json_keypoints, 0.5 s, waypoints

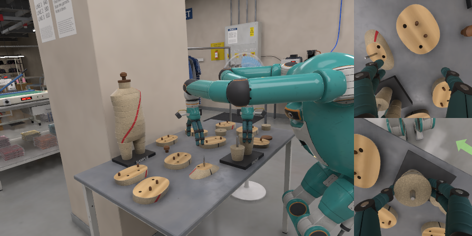R 343 -34 818, 2 0 -100, 13 99 0, 60, tips 0 -40 145, 12 36 146, -12 37 147. L 586 0 836, 1 0 -100, 41 -91 0, 120, tips 0 69 146, 12 -68 147, -12 -67 147. Base. Camera 534 1041 1195, 12 -96 -24, -99 -10 -7
{"right": {"points": [340.0, -34.1, 937.9, 337.6, -74.1, 817.9, 348.3, 5.1, 817.9], "thumb": [0.0, -40.4, 145.3], "index": [11.5, 36.1, 146.5], "middle": [-11.5, 37.3, 146.7]}, "left": {"points": [585.7, 0.3, 955.6, 615.0, -63.3, 835.8, 557.7, 63.9, 835.5], "thumb": [0.0, 68.9, 145.5], "index": [11.5, -68.4, 146.8], "middle": [-11.5, -67.2, 147.0]}, "base": [0.0, 0.0, 0.000]}

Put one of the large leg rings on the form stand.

{"right": {"points": [339.8, -34.0, 939.3, 336.8, -79.5, 819.3, 349.0, 11.0, 819.4], "thumb": [0.0, -47.6, 145.4], "index": [11.5, 44.3, 146.5], "middle": [-11.5, 45.1, 146.7]}, "left": {"points": [586.0, 0.8, 955.8, 615.4, -63.1, 836.0, 557.9, 64.7, 835.7], "index": [11.5, -68.1, 146.0], "middle": [-11.5, -67.6, 146.9]}, "base": [0.1, 0.2, 0.000]}
